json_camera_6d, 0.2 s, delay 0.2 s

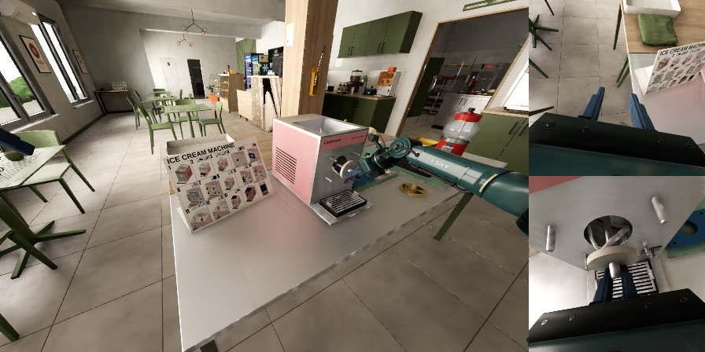R 344 -6 695, -31 35 88, 89 -22 40, 15. L -471 -49 321, -13 35 93, 98 -10 18, 43. Base. Camera 531, 0 -86 -50
{"right": {"position": [0.344, -0.006, 0.695], "rotation": [-0.338, -0.910, 0.242, 0.889, -0.224, 0.400], "gripper": 0.015}, "left": {"position": [-0.471, -0.049, 0.321], "rotation": [-0.152, -0.932, 0.330, 0.980, -0.097, 0.176], "gripper": 0.043}, "base": [0.000, 0.000, 0.000]}

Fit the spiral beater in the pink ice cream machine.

{"right": {"position": [0.329, -0.021, 0.721], "rotation": [-0.338, -0.911, 0.237, 0.888, -0.225, 0.401], "gripper": 0.000}, "left": {"position": [-0.471, -0.049, 0.321], "rotation": [-0.152, -0.932, 0.330, 0.980, -0.098, 0.176], "gripper": 0.043}, "base": [0.000, 0.000, 0.000]}
